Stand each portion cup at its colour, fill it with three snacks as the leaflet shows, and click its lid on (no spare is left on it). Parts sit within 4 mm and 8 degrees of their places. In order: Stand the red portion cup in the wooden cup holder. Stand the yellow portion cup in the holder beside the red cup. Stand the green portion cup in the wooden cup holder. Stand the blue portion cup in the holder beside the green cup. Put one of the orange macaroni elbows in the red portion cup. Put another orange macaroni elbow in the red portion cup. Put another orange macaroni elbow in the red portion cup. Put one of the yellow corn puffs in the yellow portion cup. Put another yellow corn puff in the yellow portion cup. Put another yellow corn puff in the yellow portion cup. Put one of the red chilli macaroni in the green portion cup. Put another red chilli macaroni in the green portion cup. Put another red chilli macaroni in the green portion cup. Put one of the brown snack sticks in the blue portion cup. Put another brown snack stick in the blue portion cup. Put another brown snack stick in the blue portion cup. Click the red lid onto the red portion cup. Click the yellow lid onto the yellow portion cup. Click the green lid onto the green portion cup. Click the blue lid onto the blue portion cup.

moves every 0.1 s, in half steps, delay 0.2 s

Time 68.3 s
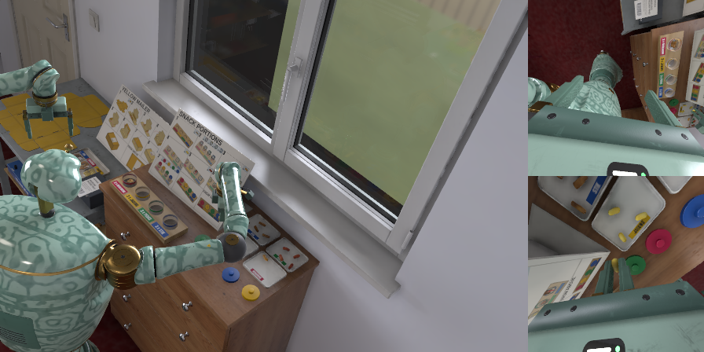C541 R512843577501600500502500400011e522799505 L370773579501600500595499532110e305747566

R377500552500540502500
R377500552500542502500
R381500551500542502500
R379500552500540500500
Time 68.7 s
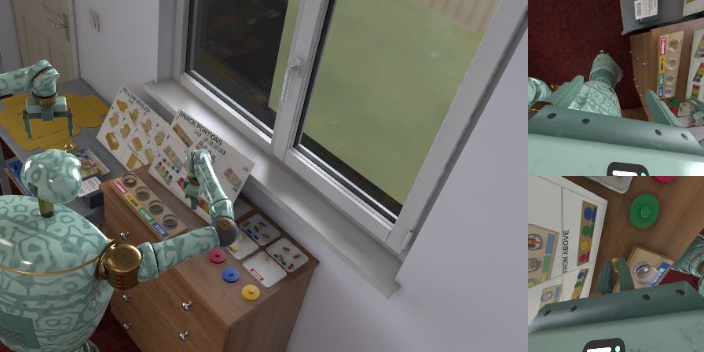C541 R486843589501600500473500404011e515801521 L370773579501600500595499532110e305747566

R381500551500540500500
R379500552500542502500
R379502552500542502500
R390504547502536500500
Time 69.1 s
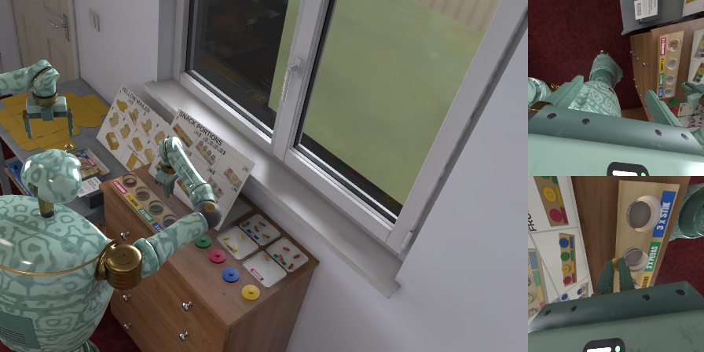C541 R461843600501600499445500416011e501802539 L370773579501600500595499532110e305747566

R407508538502524500500
R439508526502514500500
R474504513
R497500503
